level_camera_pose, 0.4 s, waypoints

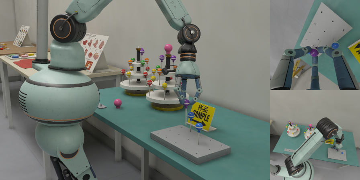R 192 334 1156, -5 94 -32, 80 23 55, 21, tips 0 -20 146, 14 8 146, -16 9 146. Base. Camera 499, 0 24 97, 100 0 0
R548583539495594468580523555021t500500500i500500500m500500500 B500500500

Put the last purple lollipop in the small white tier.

R537571576501596471565521573006t500508497i490494495m510494495
